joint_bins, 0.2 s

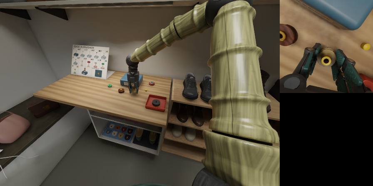R joints 142 29 19 101 -44 -55 -121, 755 -303 39, -1 -1 -100, -52 -85 1, 38. Torso joints 438. Head -27 36. Camera 129 -40 502, 72 -36 -59, -45 -89 0

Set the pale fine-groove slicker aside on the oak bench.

124 127 127 129 126 133 130 68 128 128 128
